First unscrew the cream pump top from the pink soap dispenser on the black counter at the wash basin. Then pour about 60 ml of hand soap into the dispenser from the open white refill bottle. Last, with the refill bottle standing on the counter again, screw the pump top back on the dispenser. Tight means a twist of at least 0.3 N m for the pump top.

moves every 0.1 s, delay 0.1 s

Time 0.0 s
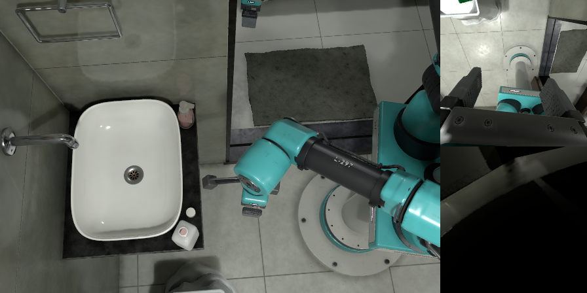C571 R518750439500600500516500599094 L514738304500600500517500599094

hold
L500500501
L499502504501501500500
L497505508502502501500
L495508513504502501500
L494511519506503502500
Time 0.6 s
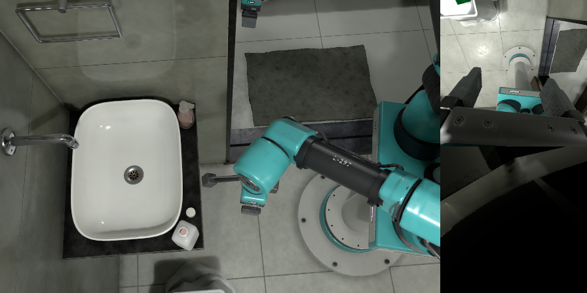C571 R518750438500600500516500599094 L513739306500600501518499598094

L492514525507504503500
L491517530508505503500
L489520534510506503500
L488521538511506505500
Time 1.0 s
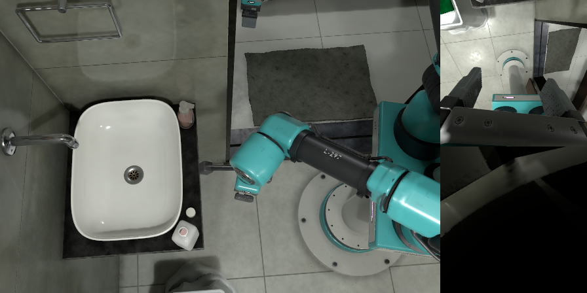C571 R518750438500600500516500599094 L510745316497599511524490597094

L488523541512505506500
L488524545513505506500
L488525546513505507500
L488526548513504508500
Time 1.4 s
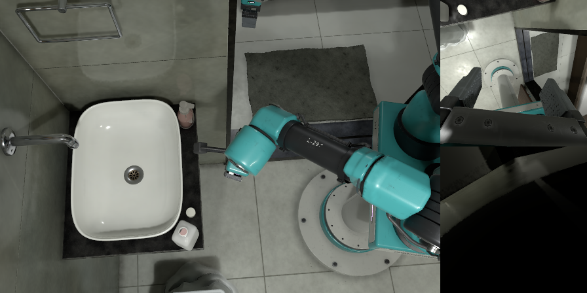C571 R518750438500600500516500599094 L505755334491595529533475591094

L487527548513503509500
L487527547512502511500
L488528545512500511500
L488529543511499512500
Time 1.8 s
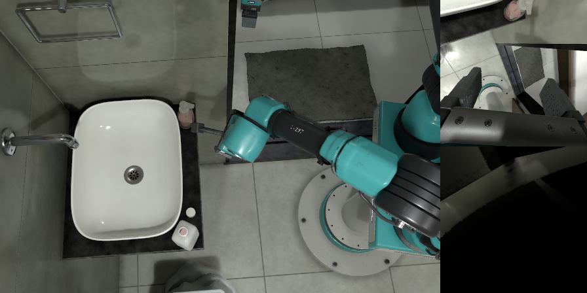C571 R518750438500600500516500599094 L500766355481586547542464583094

L488528539509498513500
L489529536508497513500
L490529532507496513500
L490529527505494514500
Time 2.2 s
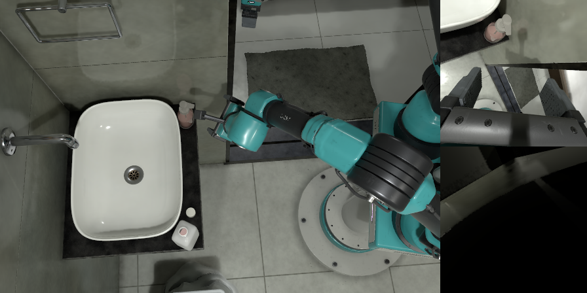C571 R518750438500600500516500599094 L495779373465574558547460579094

L492529521503493514500
L493529517500493513500
L495528513499492513500
L497528508498492513500
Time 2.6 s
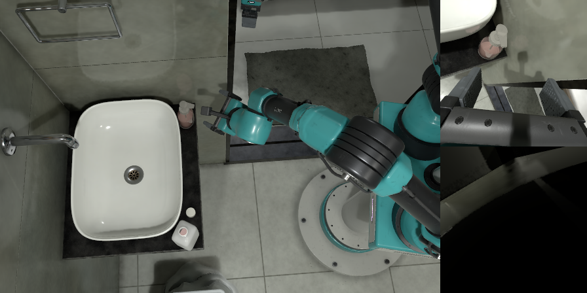C571 R518750438500600500516500599094 L491792382446563557547466582094

L499526504496492512500
L499524501495492511500
L501522499494492510500
L502521497494493509500
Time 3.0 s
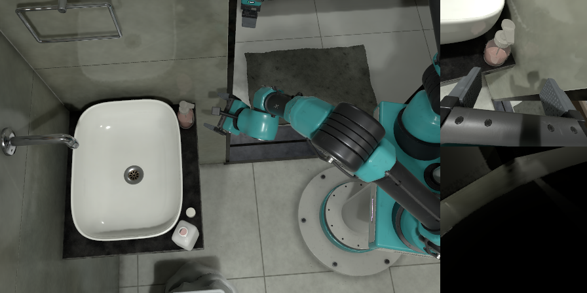C571 R518750439500600500516500599094 L490803385430554546541478588094

L503518497494493509500
L503516495494494508500
L504513495494495506500
L504511496495495504500
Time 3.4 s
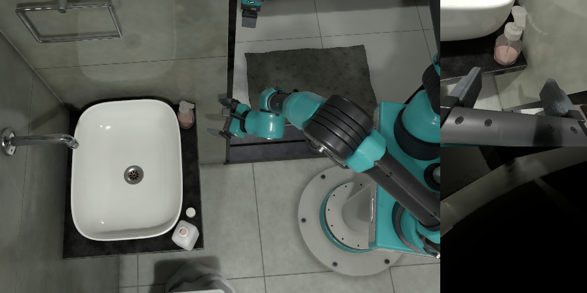C571 R518750439500600500516500599094 L492811383419547534534492594094

L503508497496496504500
L502506497497497503500
L502504498
hold
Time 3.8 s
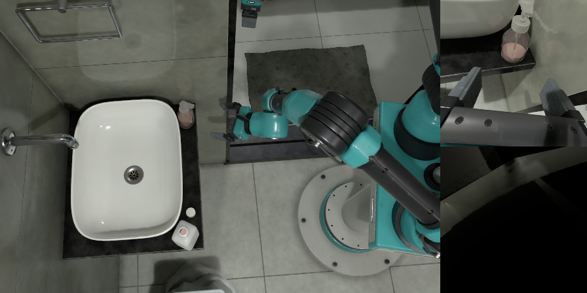C571 R518750438500600500516500599094 L493815382414544526529499596094

hold
L497503501500499502481
L495506503500498505500
L491511506501496508500
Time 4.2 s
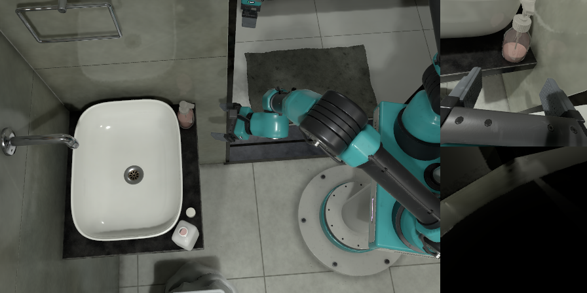C571 R518750438500600500516500599094 L493816382413543525528500596089

L487515508503495510500
L483519509503495512500
L479518510503495513500
L475515509503496512500
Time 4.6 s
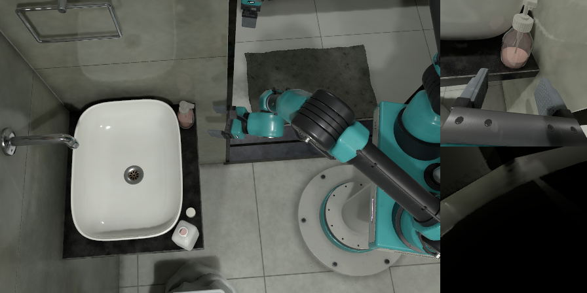C571 R518750438500600500516500599094 L487822385407530520521500598075

L472511507502498510500
L472506506501500506500
L473503505500501503500
L476501504
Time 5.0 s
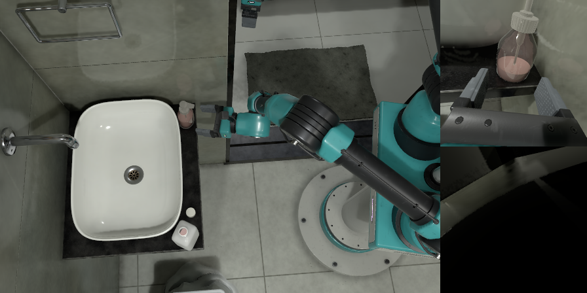C571 R518750438500600500516500599094 L476827388403515517518500598075

L480501503500500501500
L484500502
L486499502
L488499502
